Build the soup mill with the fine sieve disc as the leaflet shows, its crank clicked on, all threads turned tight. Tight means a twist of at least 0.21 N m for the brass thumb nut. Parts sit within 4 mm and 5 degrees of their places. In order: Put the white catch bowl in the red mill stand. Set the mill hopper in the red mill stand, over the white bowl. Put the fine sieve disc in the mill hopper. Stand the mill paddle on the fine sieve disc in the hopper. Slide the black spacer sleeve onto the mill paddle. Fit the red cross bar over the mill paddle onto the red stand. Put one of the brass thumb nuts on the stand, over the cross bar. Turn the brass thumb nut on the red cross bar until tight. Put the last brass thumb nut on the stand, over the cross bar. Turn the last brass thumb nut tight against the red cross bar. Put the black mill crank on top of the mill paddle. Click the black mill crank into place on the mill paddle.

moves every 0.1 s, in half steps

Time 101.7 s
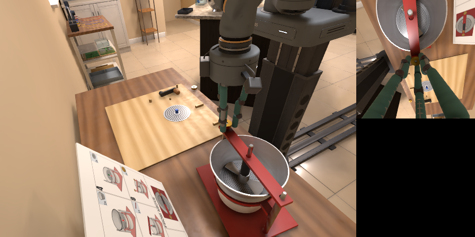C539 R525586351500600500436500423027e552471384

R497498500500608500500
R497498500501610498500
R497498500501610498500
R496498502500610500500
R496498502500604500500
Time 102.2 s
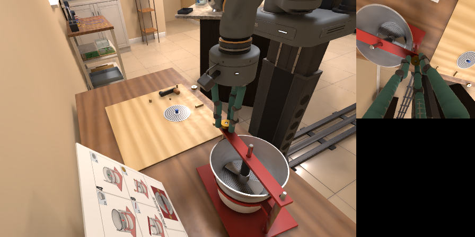C539 R525587351500600500401500516027e555473384

R496498502500564500500
R497498500500522500500
hold
hold
R498498503500454500510
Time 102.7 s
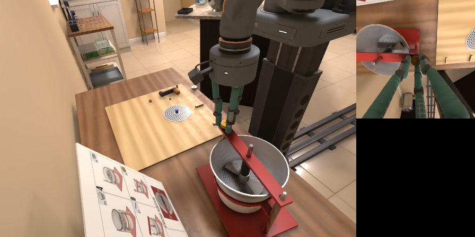C539 R525587351500600500410500544027e555473384

R498498503499410502508
R497498500499396502500
R501500498502396501500
R503502500502396501500
R503502500500396500500
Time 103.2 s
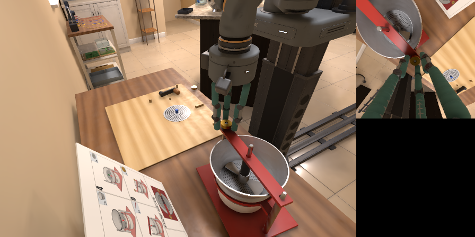C539 R525586351499600500411499455036e553471384

R500500500500398500500
R499498502500398500500
R500500500500396500500
R500500500500396500500
R500500500498398499500
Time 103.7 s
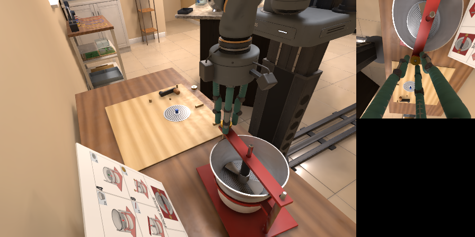C539 R525586351500600500489500401036e551470384

R500500500498398499500e496498502
R500500500499396502500
R503500500499396502500
R502500501500396500500
R497500500500396500500
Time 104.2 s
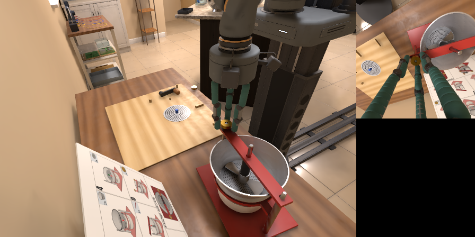C539 R525586352500600500577500436036e549469385

R497500500500398500500
R500500500499398502500
R501500498499396502500
R500500500500396500500
R500500500502396501500
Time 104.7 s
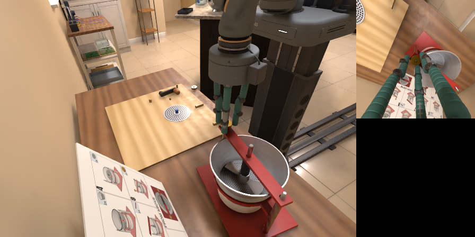C539 R525586351500600500596500529036e547469386

R500500500500412500489
R500500500500484500500
R500500500500562500500
R500500500500600500500
R499500502500606500500
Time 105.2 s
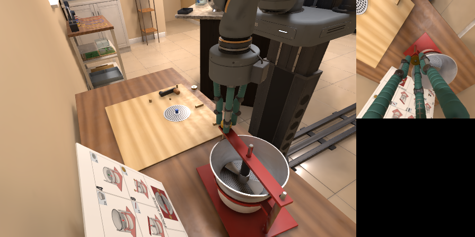C539 R525586351500600500597500523028e547469386

R499500502501604498500
R499500502500604497496
R499500502498604499500
R499500502500602500500
R499500502501602498500
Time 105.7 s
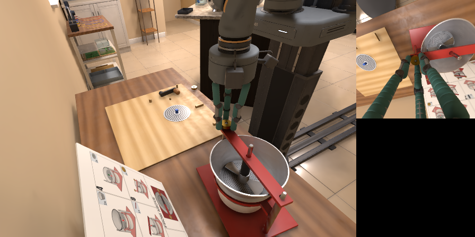C539 R525586351500600500573500431028e548469385

R500500500501604498500
R500500500500604500500
R500500500500604500500e517504497
R498500499500604500500
R498498499500602500500
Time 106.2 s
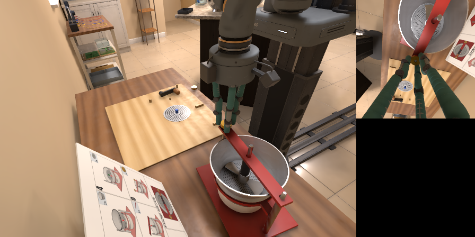C539 R525586352500600500482500402027e551471384

R498498499500602500500
R498498499498604499500
R498498499498604499500
R498498499501604498500
R498498499501604498500
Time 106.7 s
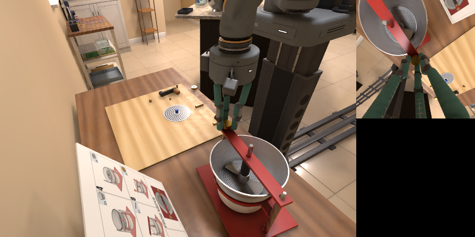C539 R525586352500600500408500460028e554472384

R498498499500604500500
R497498500500602500500
R497498500500596500500
R497498500500560500500
hold
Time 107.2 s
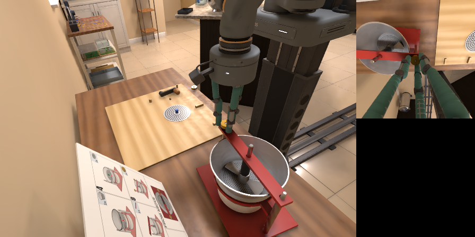C539 R525587352500600500410500543028e555473384

hold
hold
R497498500499456502510
R497498500499412502508
R497500500500396500500
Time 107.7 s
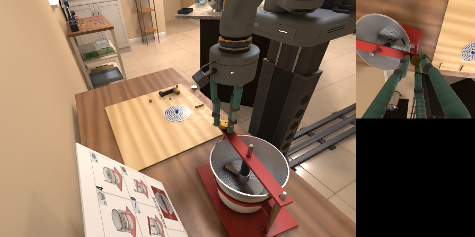C539 R525586352499600499401500513036e555472384

R500502500500396500500
R503500500500396500500
R503500500499396502500
R500500500499396502500
R499500502500396500500
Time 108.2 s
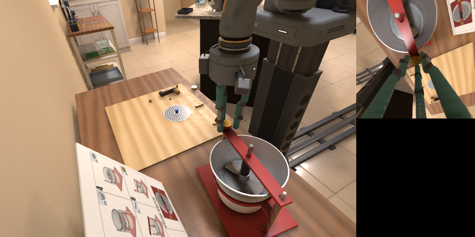C539 R525586352500600499435499424036e552471384

R500500500500396500500
R500500500500398500500
R500500500499398502500
R500500500499396502500
R502500501500396500500
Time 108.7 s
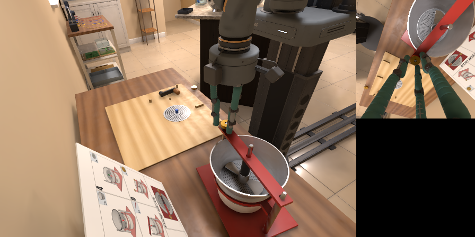C539 R525586351500600499528500404036e550470385

R500500500500396500500
R500500500500398500500
R500500500500398500500
R500500500500396500500
R500500500499396502500
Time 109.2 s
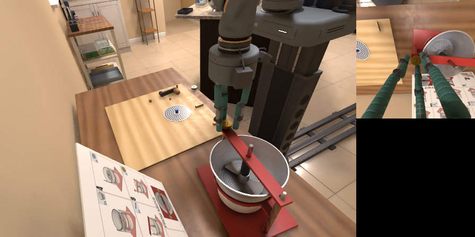C539 R525586351500600500596500470036e547469385

R500500500499398502500
R500500500500398500500e497500500
R500500500500396500500
R500500500500412500489
R499500502500484500500
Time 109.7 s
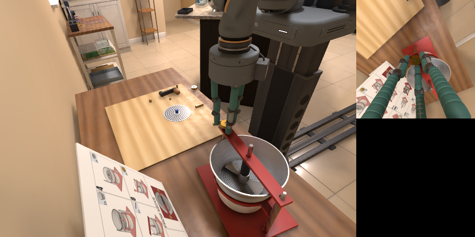C539 R525586351500600500580500560034e546469386

R499500502500562500500
R500500500500598500500
R497500500501606498500
R497500500501604498500
R497500500500604500496
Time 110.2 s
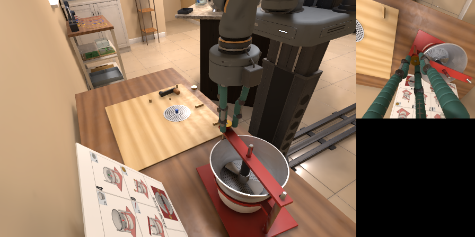C539 R525586351500600500599500484028e548469385

R497500500500604500500
R497500500500604500500
R496498502500604500500
R496498502500602500500
R496498502500602500500
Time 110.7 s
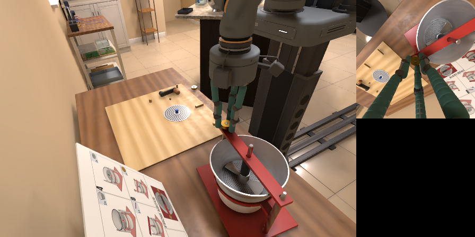C539 R525586351500600500541500409028e550470385

R496498502498604499500
R498498503498604499500
R499498502501604498500
R499498502501602498500
R499498502501604498500e516508499
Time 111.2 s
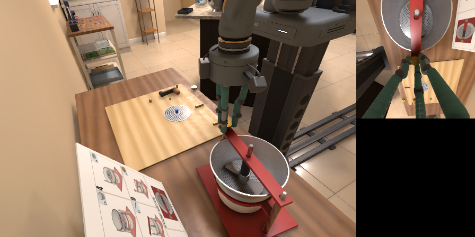C539 R525587351500600499446500416028e552471384

R499498502500604500500
R499498502500604500500
R499498502501604498500
R499498502501604498500
R500498500500602500500
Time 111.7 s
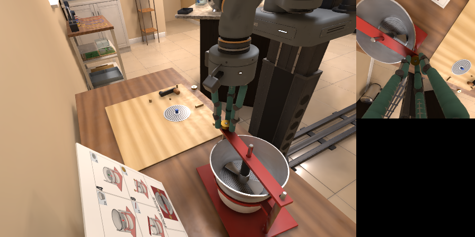C539 R525587352500600500400500499028e555473384

R500498500500596500500
R500498500500560500500
R500498500500520500500
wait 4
R498496499
hold
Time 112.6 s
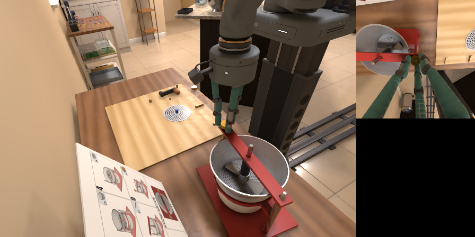C539 R525587352500600500410500544028e556473384

R500496500500500500500
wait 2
R500496500500456500510
R500496500500412500508
R500498500500398500500
R500502500500398500500
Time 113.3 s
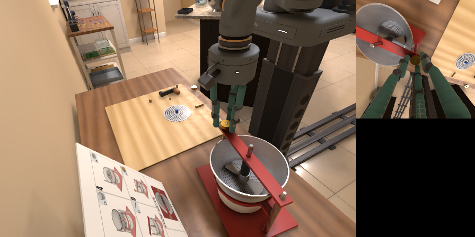C539 R525586351500600500400500493036e554472384

R500502500499396502500
R502500501499396502500
R502500501500396500500
R499500502500396500500
R500500500500398500500
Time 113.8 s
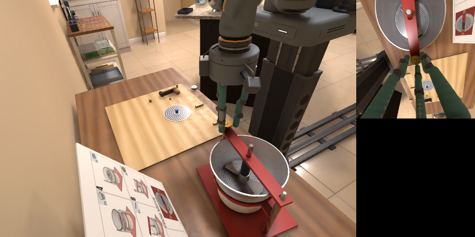C539 R525586352500600500451500413036e552471384

R500500500500398500500
R500500500500396500500
R500500500499396502500
R500500500499396502500
R502500501500398500500
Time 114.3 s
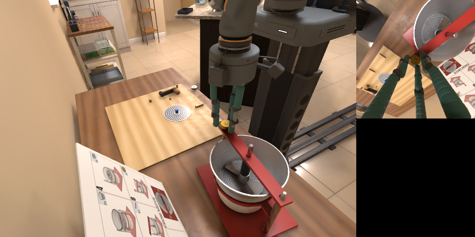C539 R525586352500600500546500411036e550469385

R500500500500398500500
R500500500500396500500
R500500500500396500500
R500500500500398500500
R500500500500398500500
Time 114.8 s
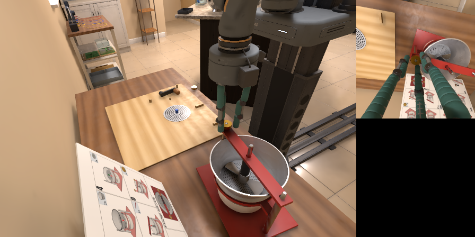C539 R525586352500600500599500489036e547469386

R500500500500396500500
R499500502499396502500
R499500502499412502489
R500500500500484500500
R501500498501562498500
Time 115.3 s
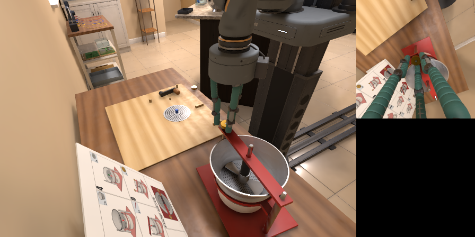C539 R525586352500600500582500557030e546469387

R500500500501598498500
R500500500500604500500e512500494
R498500499500604500500
R498500499500604500496
R497500500498604499500
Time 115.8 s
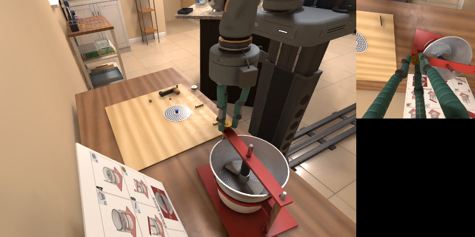C539 R525586352500600500594500465028e548469385

R497500500498604499500
R497500500500604500500
R497500500501604498500
R497500500501602498500
R497500500500604500500
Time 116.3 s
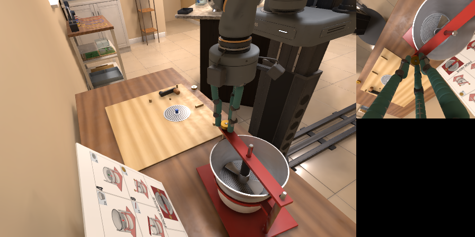C539 R525586352501600500522500403028e550470385

R497498500500604500500
R497498500500604500500
R497498500500604500500
R497498500500602500500
R496498502500604500500e516510499
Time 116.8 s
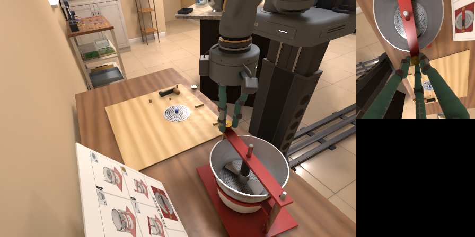C539 R525586351500600499431500428028e552471384

R496498502500604500500
R496498502500602500500
R496498502501602498500
R496498502501604498500
R499498502500598500500
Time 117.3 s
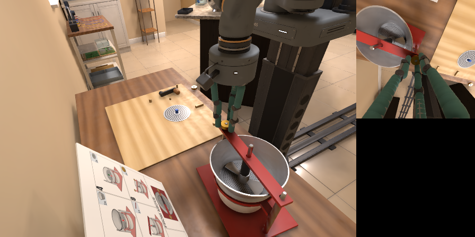C539 R525586351500600499402500518028e555473384

R499498502502560501500
R499498502502520501500
hold
R499498502500500500500
hold
hold
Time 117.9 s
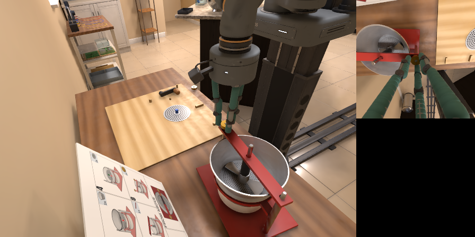C539 R525586351500600500410500544028e556473384

R499498502500454500510
R499498502500410500507
R499498502500396500500
R500500500499396502500
R501502498499398502500
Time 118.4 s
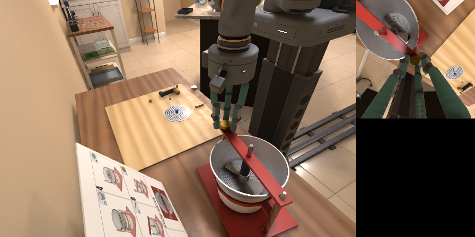C539 R525586352500600499407499464035e554472384

R503502500502396501500
R500500500500396500500
R500500500500396500500
R500500500500398500500
R500498500499398502500
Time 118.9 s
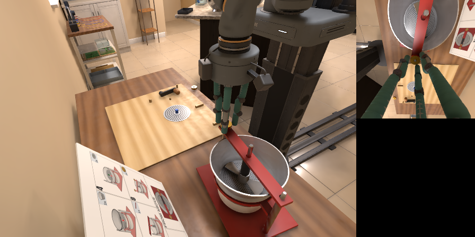C539 R525586351500600500479500402035e552471384

R500500500499398502500
R502500501500396500500
R500500500500396500500
R499500502500396500500
R499500502500396500500
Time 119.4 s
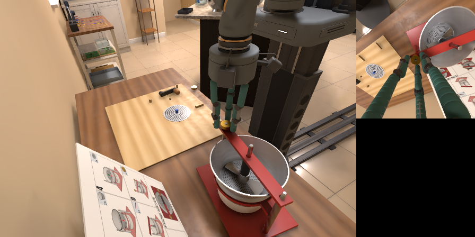C539 R525586352500600500570500429035e549469385

R500500500500398500500
R500500500500398500500
R500500500500398500500
R500500500500398500500
R500500500499396502500
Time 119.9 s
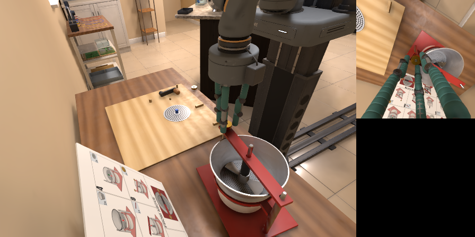C539 R525586352500600500598500519035e547469386

R500500500499396502500
R500500500500410500490
R500500500501486498500
R500500500500564500500
R500500500500598500500
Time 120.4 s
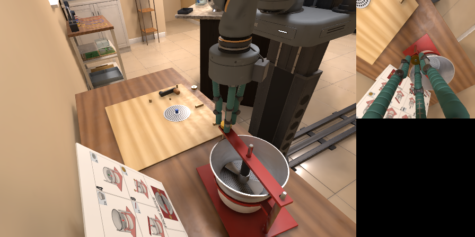C539 R525586351500600500594500533028e546469386

R499500502501604498500
R499500502501604498496
R500500500500604500500e514500495
R500500500500604500500
R498500499500604500500
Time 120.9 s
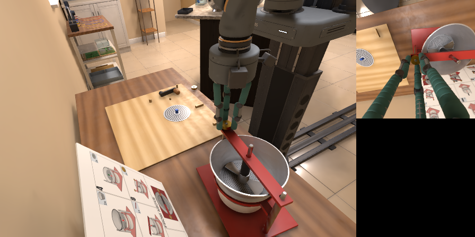C539 R525586352500600500579500439028e549469385

R497500500498604499500
R497500500498604499490
R498500499501604498500
R498500499501604498500
R497500500500604500500
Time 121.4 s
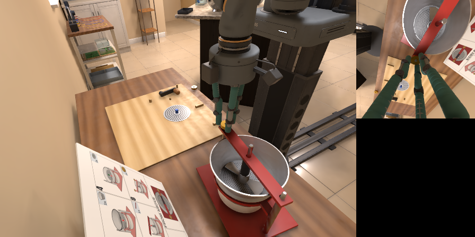C539 R525586352500600500492500400027e550470385

R497500500500602500500
R497500500500602500500
R497498500500604500500
R497498500500604500500
R497498500498604499500
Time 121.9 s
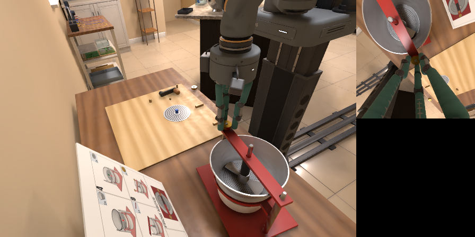C539 R525586351500600500414499450027e553471384

R497498500498606499500
R497498500501610498500
R496498502501610498500e513512499
R499500502500604500500
R499500502500568500500
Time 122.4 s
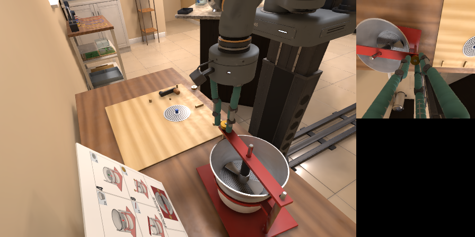C539 R525586352500600500407500537028e555473384

R500500500500530500500
R498500499
hold
R497500500500500500510
R497500500500500500508
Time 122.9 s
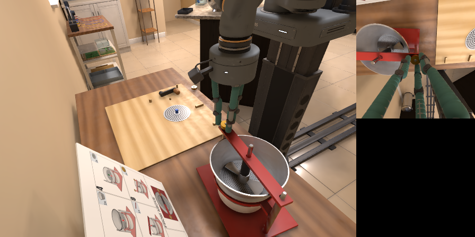C539 R525586352500600500410500544032e556473384

hold
hold
hold
hold
hold
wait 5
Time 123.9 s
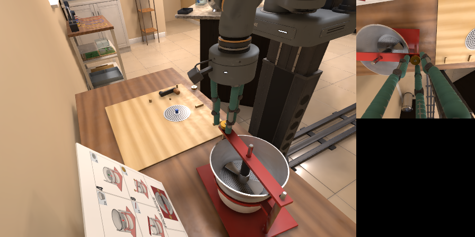C539 R525586352500600500410500544035e556473384

R500502500500500500507
hold
R500500500
hold
R502486504500494500500
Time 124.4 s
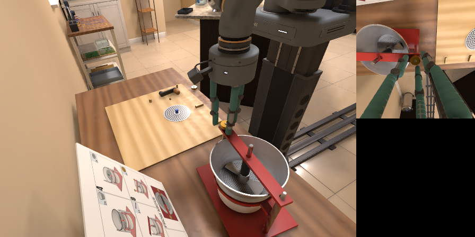C539 R525586352500600500410500543042e556474384

R505462514500484500500
R503454537499470502505
R497466569502456501500
R490484589503444500500
R487502597503438500500
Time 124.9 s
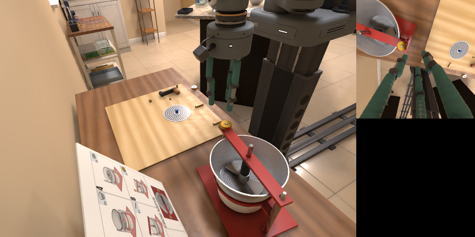C539 R524578368499600500400499506047e558464394

R487514597504436501500
R487518599504438501500
R487520599503444500500
R486524601503448500500
R485526598504452501500
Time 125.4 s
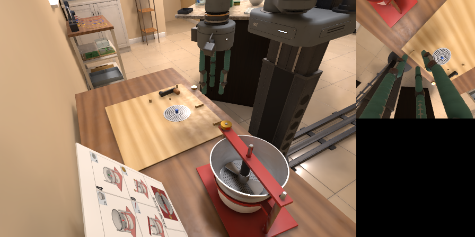C539 R521584395499600501412499453047e551459407

R487528597504454501500
R487528597503456500500
R485530598503458500500
R485530598503458500500e457518555
R488530598504458498500e469520559
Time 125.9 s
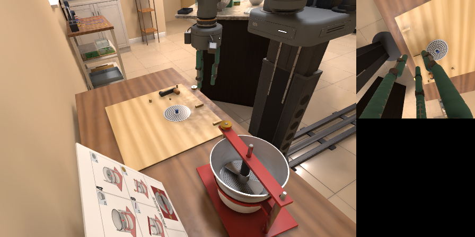C539 R517592422498600502439501421047e538461421

R489528596506456499500
R487528597504452501500
R484528597503450500500
R485526598504448498500
R485526598506442499500
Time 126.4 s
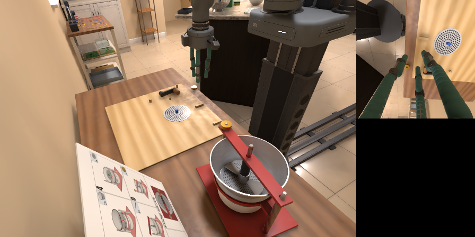C539 R514600449498600503482503402047e528468441

R484524597506436499500
R485526595507438497500
R485534593507442497500
R489542573506452499500
R492546541504464501500
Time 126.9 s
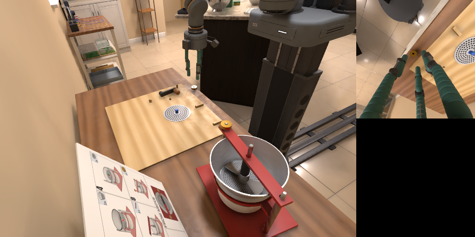C539 R511610472497600505535505406047e524477461

R495536516503478500500
R498516503503492500500
hold
hold
hold
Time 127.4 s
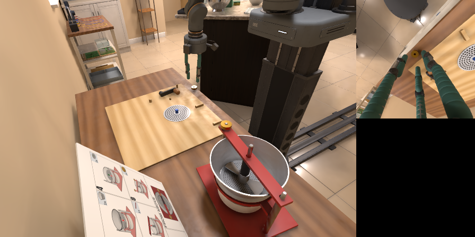C539 R511614473497600506541506409047e524482462

hold
hold
hold
R496524505
R494546508502500501500
R494554508
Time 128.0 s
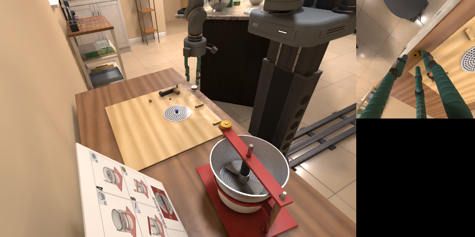C539 R510619474497600506541507409047e524487463

R496552505502500501460
R498542503500500500460
R498528503500500500460
R499514502502500501460
R500504500502500501463
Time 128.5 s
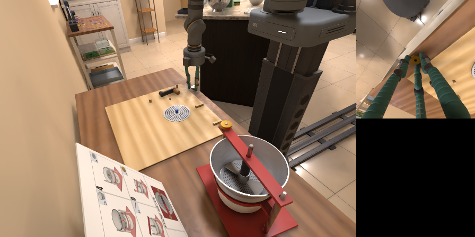C539 R509629475497600506541507409029e523497463

R500498500
hold
hold
hold
hold
